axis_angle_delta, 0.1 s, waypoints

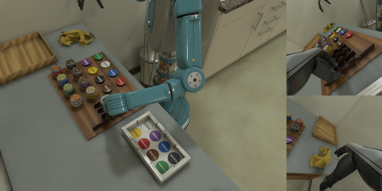R 428 -228 210, 0 0 -100, 100 0 0, 96, tips 15 -12 123, 21 106 124, 4 106 125. L 345 422 75, 0 0 -100, -49 87 0, 18, tips 15 -30 124, 21 -63 125, 4 -64 125. Base. Camera 266 938 841, -7 -61 -79, -99 12 0

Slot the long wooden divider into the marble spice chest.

right position: 0.0 0.0 0.0
left position: 0.4 -0.5 -1.0; rotation: 0.69 0.72 0.00 0.3; gripper: 1.8; thumb: 0.0 0.0 0.0; index: 0.0 0.0 0.0; middle: 0.0 0.0 0.0
base: 0.0 0.0 0.0
